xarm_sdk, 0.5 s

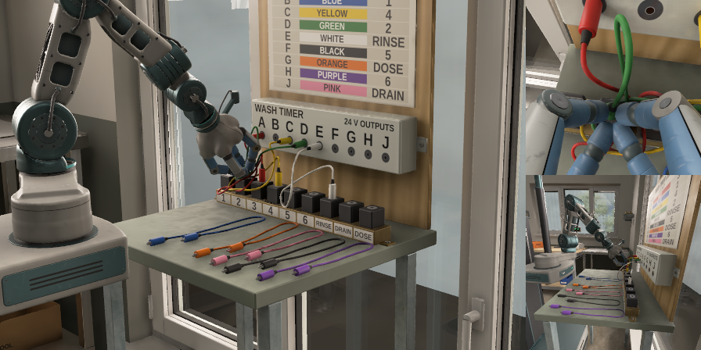R 579 97 90, 65 11 -75, -41 -79 -46, 9, tips 0 -19 155, 16 0 154, 0 9 153, -9 0 153. Base. Camera -643 -1367 523, 64 73 -23, 75 -66 -2
arm.set_servo_cartesian([579.3, 96.8, 90.4, -148.3, -28.0, -43.5])
arm.set_gripper_position(46)
arm.move_thumb(0.0, -18.8, 155.3)
arm.move_index(15.8, 0.0, 154.4)
arm.move_middle(0.0, 8.8, 152.8)
arm.move_ring(-9.3, 0.0, 152.6)
base.move(0.0, 0.0, 0.0)

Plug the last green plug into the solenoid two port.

arm.set_servo_cartesian([579.0, 96.8, 88.8, -148.6, -27.7, -43.3])
arm.set_gripper_position(33)
arm.move_thumb(0.0, -18.4, 154.8)
arm.move_index(15.3, 0.0, 152.9)
arm.move_middle(0.0, 13.8, 153.3)
arm.move_ring(-14.4, 0.0, 153.2)
base.move(0.2, 0.0, 0.0)
